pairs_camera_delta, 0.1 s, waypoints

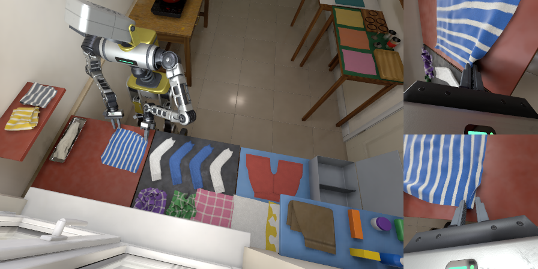R -569 -50 1314, -2 86 51, -100 3 -8, 22. L -367 25 1290, -20 93 32, 17 -29 94, 3. Base. Camera 1980, 2 -44 -90

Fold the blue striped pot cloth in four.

R: position x=-2 y=+6 z=-32 rotation rx=+4.5 ry=-2.3 rz=-1.4 grip=+4 | L: position x=+0 y=-1 z=+0 grip=-3 | base forward=+0 left=+0 turn_left=+0.0
